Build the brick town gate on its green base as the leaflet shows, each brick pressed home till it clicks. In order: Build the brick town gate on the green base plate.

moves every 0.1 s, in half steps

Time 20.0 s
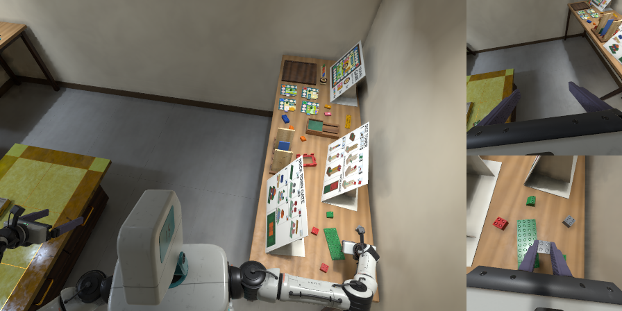C553 R639835370509587549599497487031e593734290 L349738360517573566597499477128e332734256

R444506488506466506500
R456520492504474504500
R470530495502484502500
R486522498502492500500
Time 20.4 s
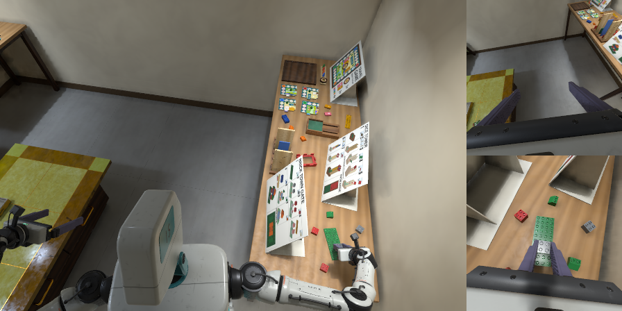C553 R629839368496585553600500506031e592737287 L349738360517573566597498477128e332734256

hold
hold
hold
hold
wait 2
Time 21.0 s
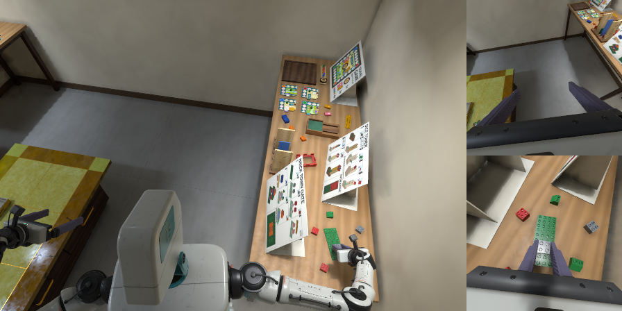C553 R629840368496585553600500507031e592738287 L349738360517573566597499477128e332734256

R500506498
R500512498
R500514500500502500500
R500514502
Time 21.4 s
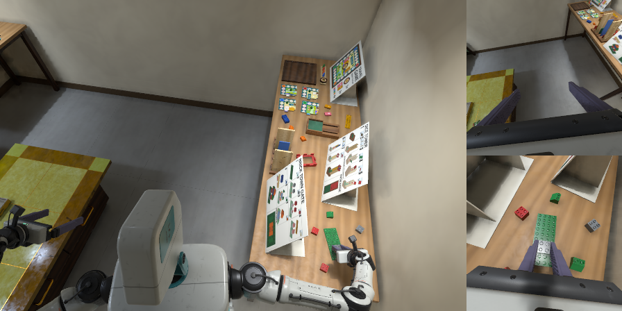C553 R629843368497585553600500506031e592738288 L349738360517573566597499477128e332734256

R500518500
R500520500
R500528498
R500536498
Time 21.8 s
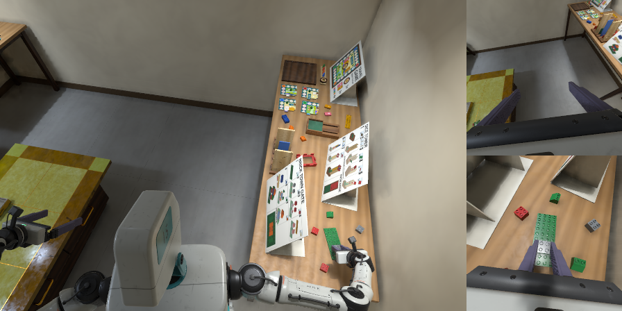C553 R629843368497583555600500506031e592740289 L348739360517573566597498477128e332734256

R500538498
hold
hold
R500518498
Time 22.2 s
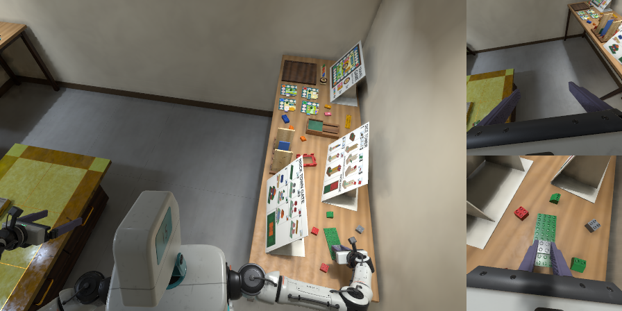C553 R629843368497583555600500506031e592741289 L348739360517573566597498477128e332734255

R500502498
R500494498
R498490500
R498490502
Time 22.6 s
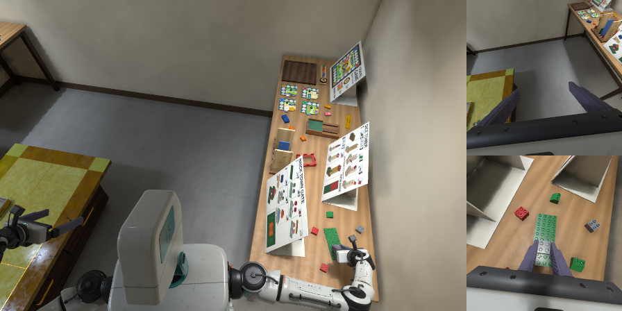C553 R628842368497585553600500506031e592738288 L349738360516573566597499477128e332734256

hold
hold
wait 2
R498502500
R498504502498498500500
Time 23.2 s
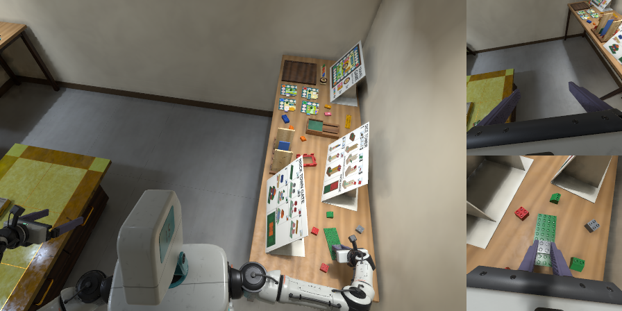C553 R629842368497585553600500506031e592738288 L349738360517573566597499477128e332734256

R500506502
R500510500500500500500
R500514500
R500516500
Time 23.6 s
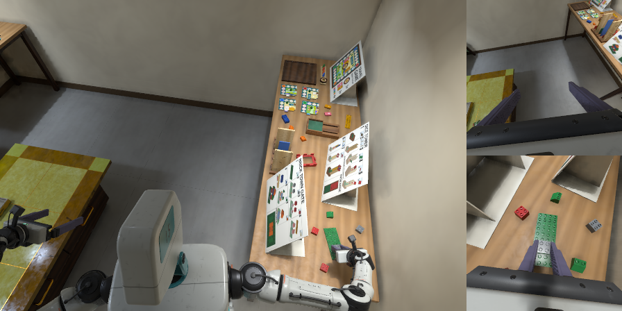C553 R628843368496585553600500507031e592739289 L349738360517573566597498477128e332734256

R500524498
R500530498
R502532498
hold
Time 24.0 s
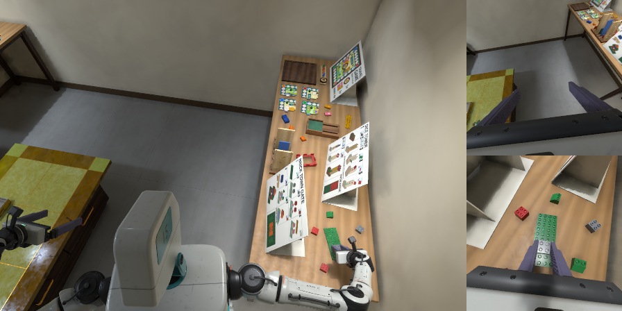C553 R628843368497584555600500507031e592740289 L348739360517573566597498477128e332734256

hold
R500516498
R500502498
R500494500
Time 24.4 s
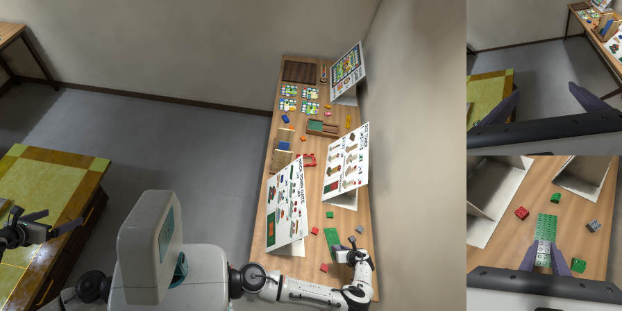C553 R628843368496585553600500507031e592739289 L349738360516573566597499477128e332734256

R500490500e498496494
R498490500e498502490
Re500502496
R500500500
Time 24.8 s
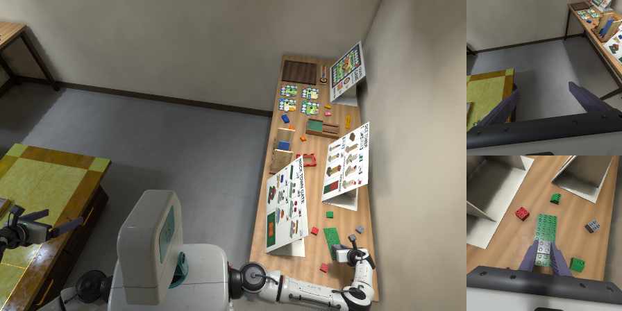C553 R628842368496585553600500507031e592738288 L349738360517573566597499477128e332734256

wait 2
R502502500
R502506502
R500510502
R500510500
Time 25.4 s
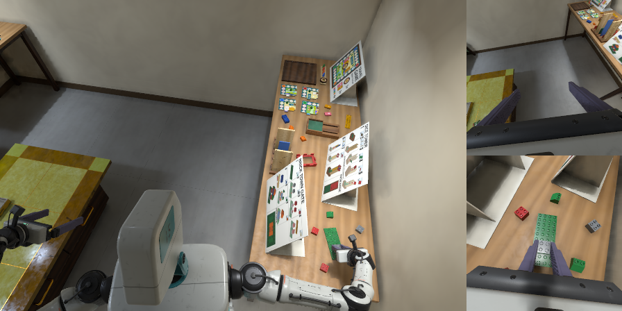C553 R629843368496585553600500507031e592739289 L349738360517573566597499477128e332734256

R500512500
R500516500
R500522500
R500526498
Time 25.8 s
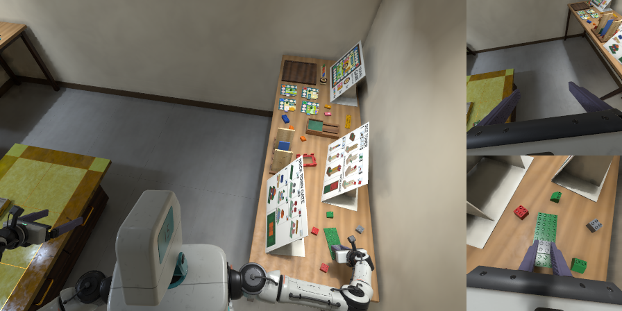C553 R629844369496584554600500507031e592740289 L349738360517573566597498477128e332734256

R500524498
hold
hold
R500512498
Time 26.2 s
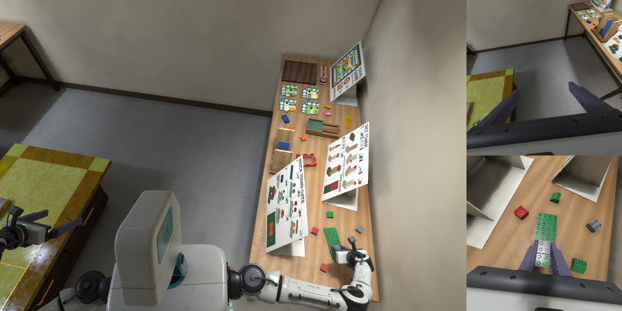C553 R629844369496584555600500507031e592741289 L348739360517573566597498477128e332734256

R500502498496500500515
R500500498
hold
hold
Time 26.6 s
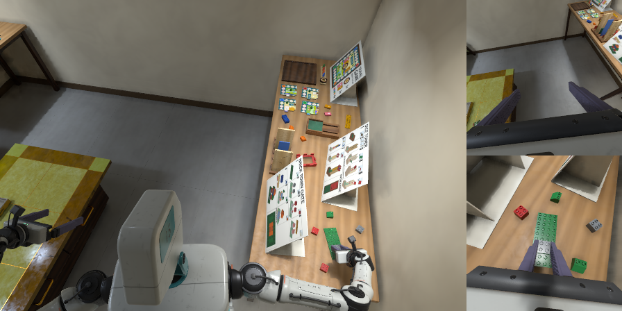C553 R629844369496584554600500507031e592740289 L349738360516573566597499477128e332734256

hold
hold
hold
hold
R504474502498504500505
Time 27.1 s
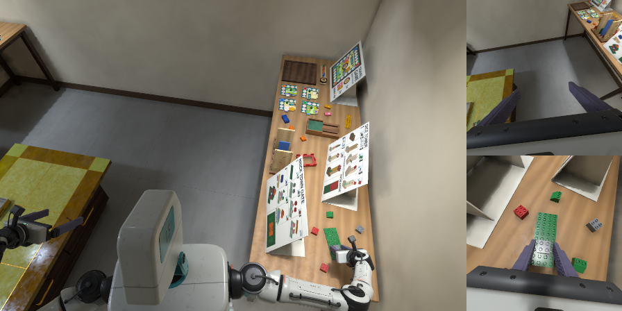C553 R629844368496585553600500507046e592740289 L349738360517573566597499477128e332734256

R512452508498512498500
R527454515496522494500
R543466526496530492500
R549480532496534490500
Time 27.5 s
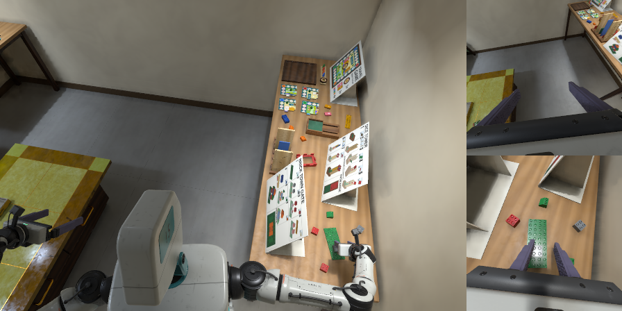C553 R635835372507586550600496492051e593732290 L349738360516573566597499477128e332734256

R547488530496534490500
R545490530498534492500
R547490530502536494500
R547492532506536498500
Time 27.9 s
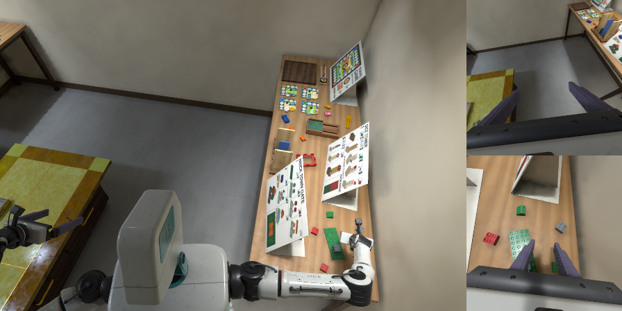C553 R645832379525586545594490466051e594729299 L349738360516573566597499477128e332734256

R549494534510534502500
R551494534514534502500
R553496536514534502500
R555496540514532500500
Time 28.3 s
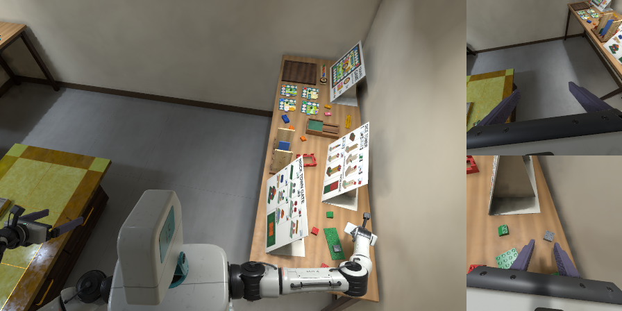C553 R656831386535582545582496443051e594734307 L349738360517573566597499477128e332734256

R557502540514530500500
R545516530510522498500
R529528519504514498500
R514522507502506498500
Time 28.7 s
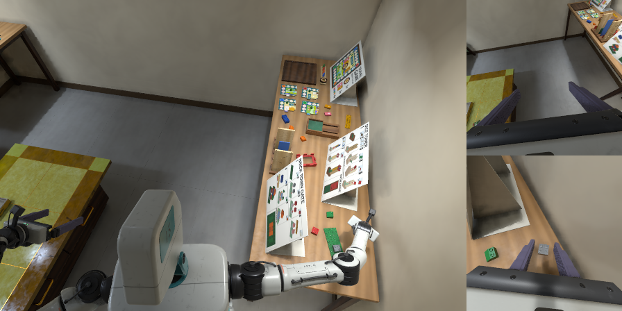C553 R665834393543579544571500430051e593742316 L349738360517573566597498477128e332734256

R506508502
hold
hold
hold
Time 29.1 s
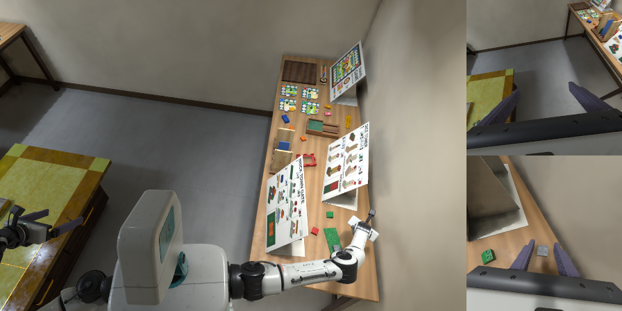C553 R666835394543579544571500429051e593743317 L349738360517573566597499477128e332734256

R500516498
R500532498
R500538500
R500534500
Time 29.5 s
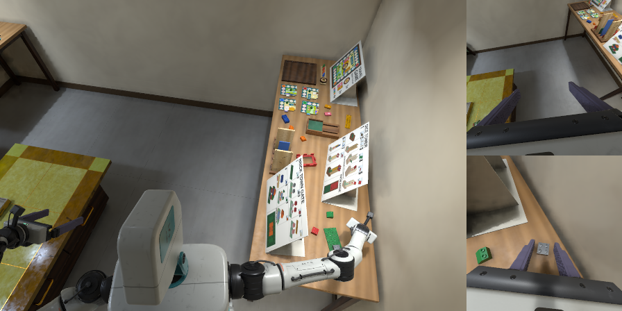C553 R666842393543579544571500429051e592746319 L349738360517573566597499477128e332734256

R500528500
R500520500500502500500
R500512500
hold
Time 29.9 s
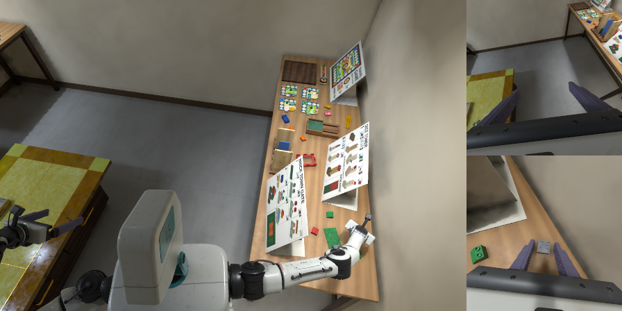C553 R666845393544579543570500429051e591750321 L349738360517573566597499477128e332734256

hold
R500500500500500500460
R500500500500500500460
R500500500500500500460
R500500500500500500460
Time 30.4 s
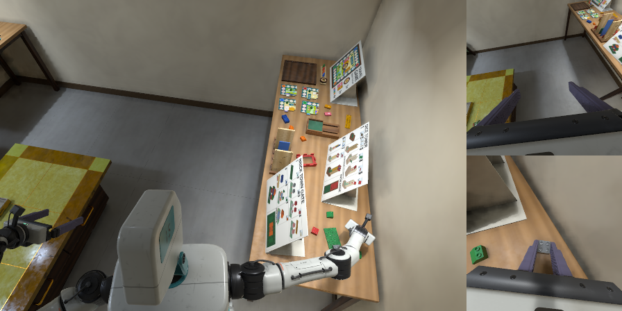C553 R666845393544579543570500429031e591750321 L349738360517573566597499477128e332734256

R500500500500500500469
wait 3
R494476498498494500500
R486456496496486500500
R468458493496478502500
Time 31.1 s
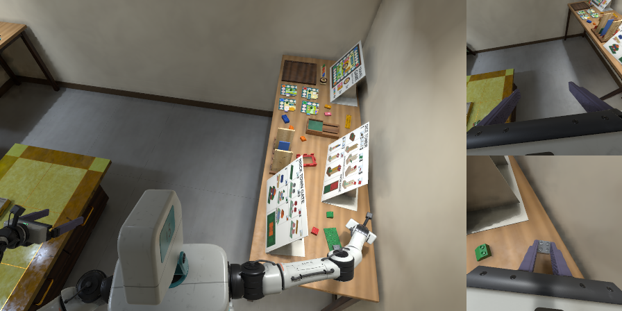C553 R665841393542579544574499432030e592746318 L349738360516573566597499477128e332734256

R450474490494470502500
R446486488492466500500
R446492488492466498500
R448496488492466498500
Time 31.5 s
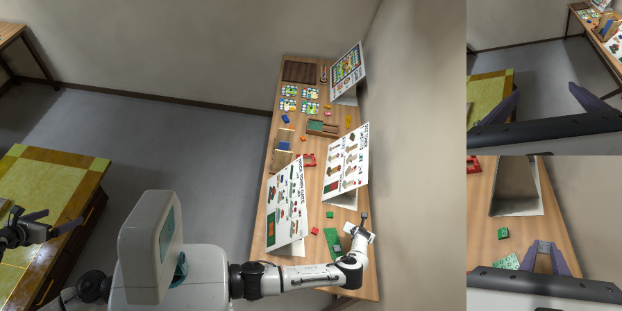C553 R653837390531582549587495452030e594737310 L349738360516573566597499477128e332734256

R452498488494466500500
R452500490498466502500
R452500490502466504500
R452500490504466506500
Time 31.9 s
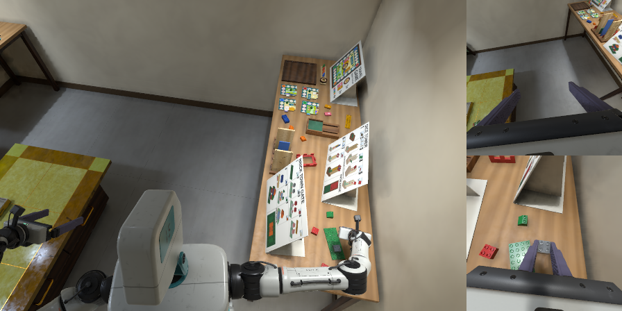C553 R643836388518583553597495475030e594734306 L349738360517573566597499477128e332734256

R450500492508466506500
R446502490508466506500e501504476
R446506490508466504500
R458520491506476502500
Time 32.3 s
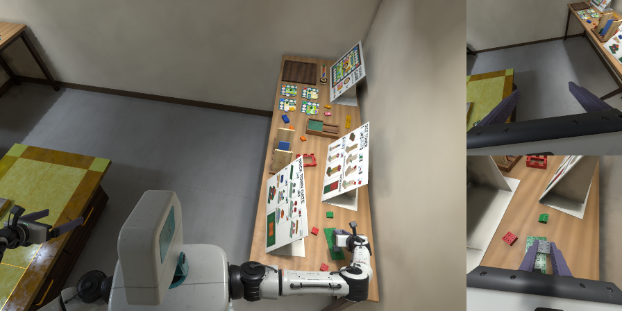C553 R631837385500580560600500500030e594734302 L349738360517573566597498477128e331734256

R472530493504486502500
R486522496
hold
hold
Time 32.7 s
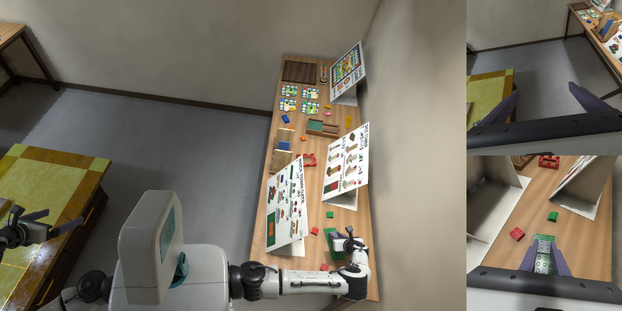C553 R628841384496579562600500506030e594736303 L349738360517573566597498477128e331734256

hold
R500502500
hold
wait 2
R500506500500498498500
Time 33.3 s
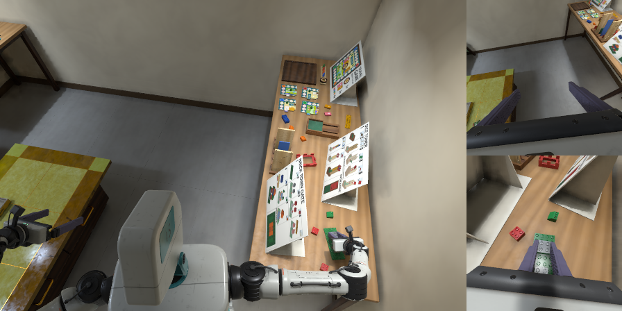C553 R628841384496579561600500506030e594736303 L349738360517573566597499477128e331734256

R500512500
R502516500
R502516500
R500520500
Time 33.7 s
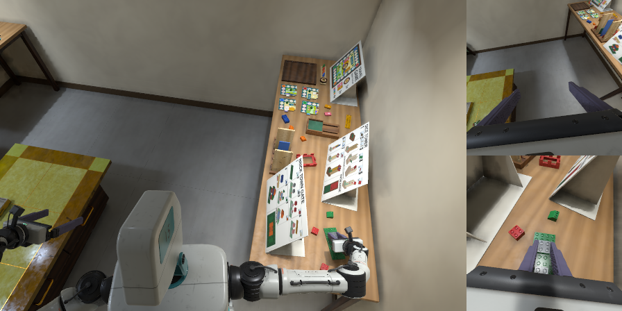C553 R628843384496578562600500507030e594737305 L349738360517573566597498477128e331734256

R500526500
R500524498
hold
hold
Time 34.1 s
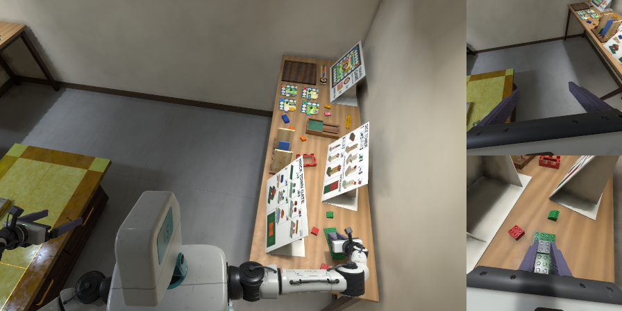C553 R628844385496578563600500507030e594738306 L348739360517573566597498477128e331734256

R500512498
R500502498496500500516
R500500498
hold
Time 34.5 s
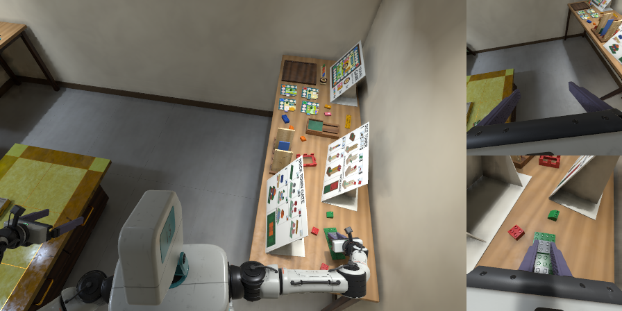C553 R628844385496578562600500507030e594737305 L349738360516573566597499477128e331734256

hold
hold
hold
hold
hold
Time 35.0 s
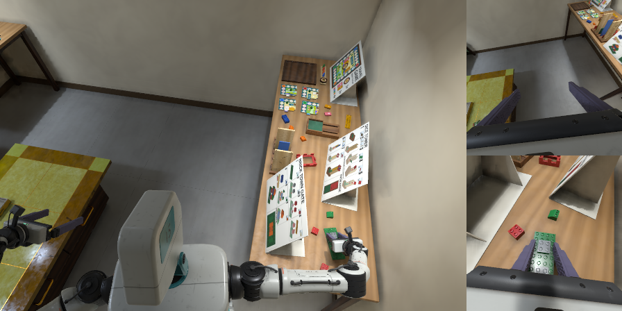C553 R628844384496579561600500507046e594737305 L349738360517573566597499477128e331734256

R498476496498502500504
R496456490496508500500
R491456468490516498500
R482466451486524496500
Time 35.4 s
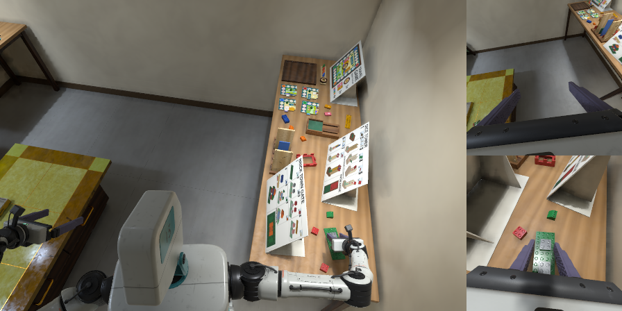C553 R626836379502582557600499498050e594731298 L349738360516573566597499477128e331734256

R480476449486526495500
R482486453486524495500
R480492451488524496500
R474494443490528498500
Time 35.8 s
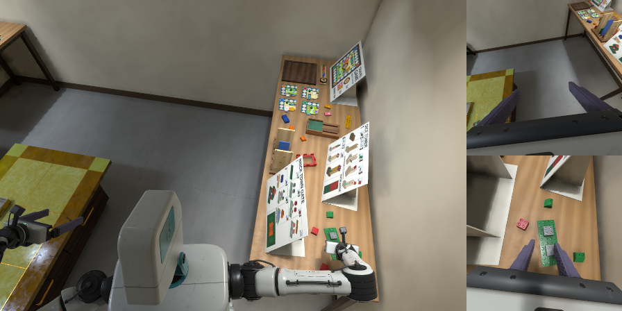C553 R622833368516587547598494479050e591714298 L349738360516573566597499477128e331734256

R468496437494532504500
R466496431498532510500
R465498427500530510500e487468480
R463502425500528508500
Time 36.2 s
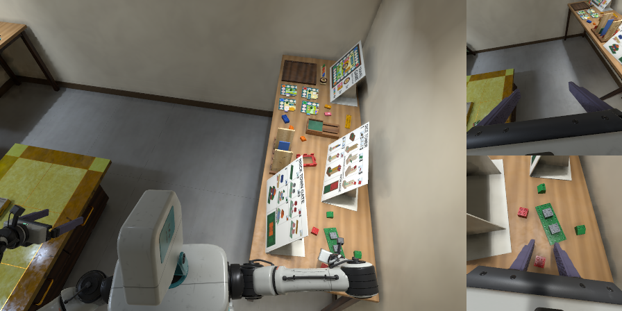C553 R614832353522588542590499457050e587704298 L349738360516573566597499477128e331734256

R470516439498520506500
R483530463498512504500
R491528482
R498512494
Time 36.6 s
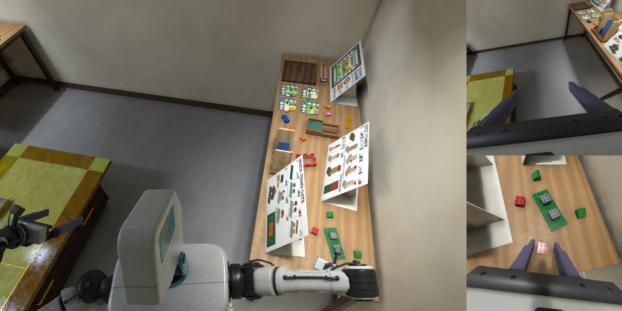C553 R610836346523589540586500450050e587705296 L349738360516573566597499477128e332734256

hold
hold
hold
R500504500
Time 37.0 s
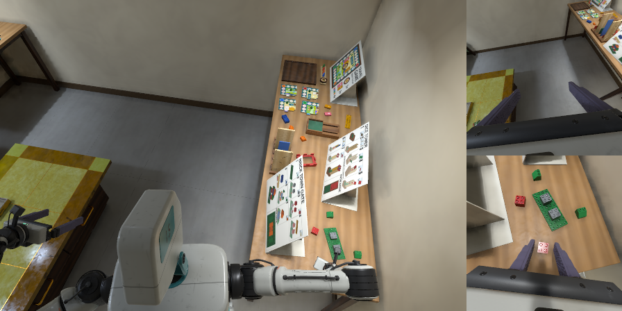C553 R610836346523589540586500450050e587705297 L349738360517573566597499477128e332734256

R500516500
R500530500500502500500
R502536502
R502536500
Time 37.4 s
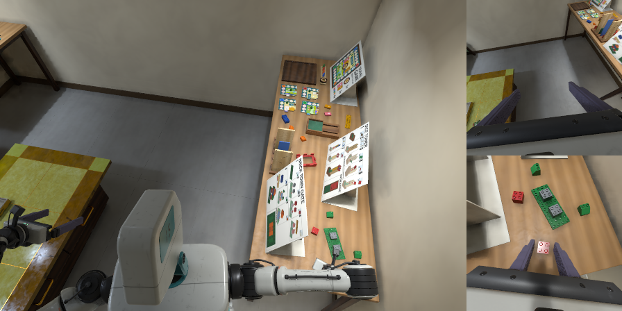C553 R610843346523589539586500449050e589710298 L349738360517573566597499477128e332734256

R500528500
R500518500
R500510500
hold
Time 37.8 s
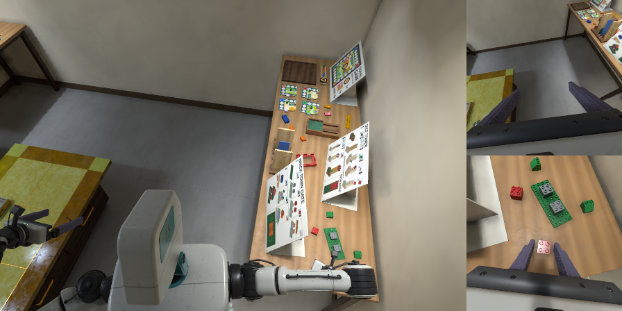C553 R610847346523589539586500449050e591714299 L349738360517573566597499477128e332734256

hold
R500500498500500500460
R500500498500500500460
R500500500500500500460
hold
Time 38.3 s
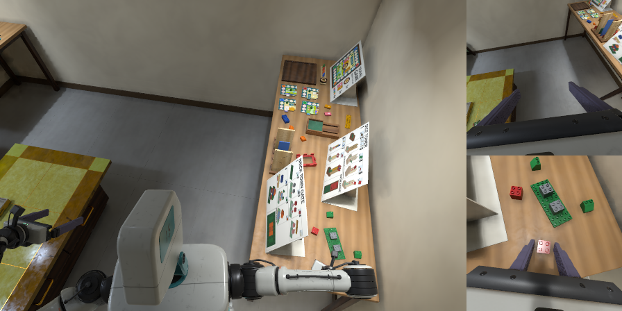C553 R610847346523589539586500449047e591714299 L349738360517573566597499477128e332734256

R500500500500500500460
R500500500500500500469
hold
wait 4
R502478504498498500500
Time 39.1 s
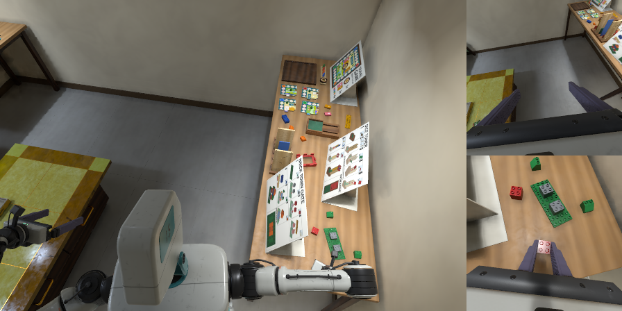C553 R610846346523589539586500449031e591714299 L349738360517573566597499477128e332734256

R504456512498494498500
R515454533496484498500
R526464555494476496500
R532476565492472492500
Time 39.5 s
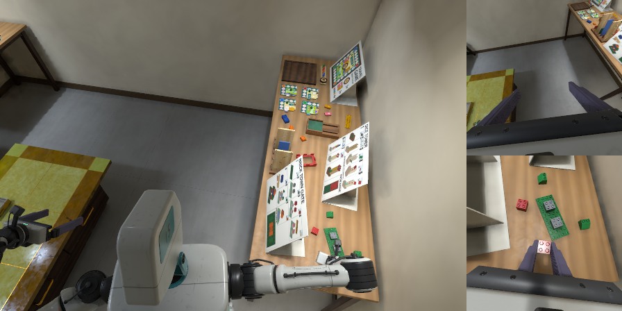C553 R615837355520590538592496461031e588707302 L349738360516573566597499477128e332734256

R532484567492470490500
R530488565496470494500
R528490563500470500500
R526492561504470506500
